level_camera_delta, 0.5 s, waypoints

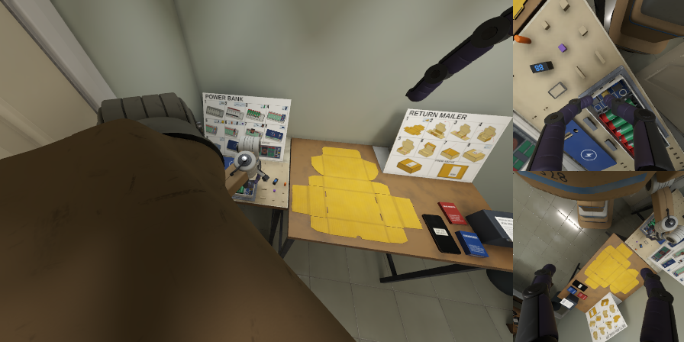R 202 84 105, 0 100 0, -50 0 87, 126, tips 0 -74 146, 0 74 147. L -15 637 415, 3 100 2, -69 4 -73, 15, tips 0 16 146, 0 -16 146. Base. Head 60 52. Camera 684, 0 79 61, 100 0 0

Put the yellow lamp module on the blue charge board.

R500500499i500500500 L505517502502530499501t500500500i500500501 B500500500
